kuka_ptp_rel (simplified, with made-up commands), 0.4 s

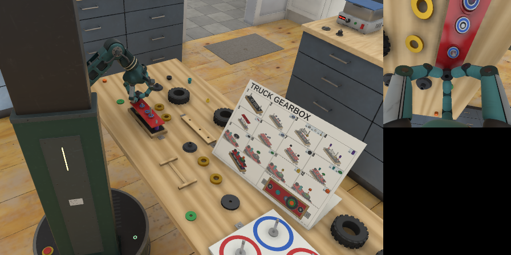R joints 69 -12 137 -9 -86 -169, 160 -254 63, 0 0 -100, -13 99 0, 19, tips 0 -18 135, 16 9 136, -15 9 136. Torso joints 677. Base. Camera -987 -190 836, 75 -20 -63, -21 -98 5

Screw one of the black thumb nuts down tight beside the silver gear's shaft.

PTP_REL {A1 -0.53, A2 -0.23, A3 -0.51, A4 -0.98, A5 0.53, A6 1.34}
GRIP(4.8)
